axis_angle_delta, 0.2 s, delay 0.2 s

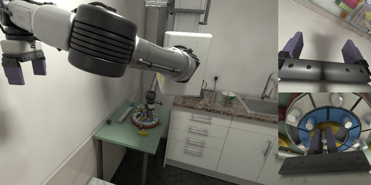R 92 -436 891, 0 0 -100, -37 93 0, 13. L 525 358 1427, 0 0 -100, 0 100 0, 94. Base. Camera 183 814 1572, 1 -93 -36, -100 -3 6

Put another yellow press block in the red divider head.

right position: 0.0 -0.1 -1.3; rotation: -0.95 0.28 0.10 0.1; gripper: 0.0
left position: 0.0 0.0 0.0
base: 0.0 0.0 0.0
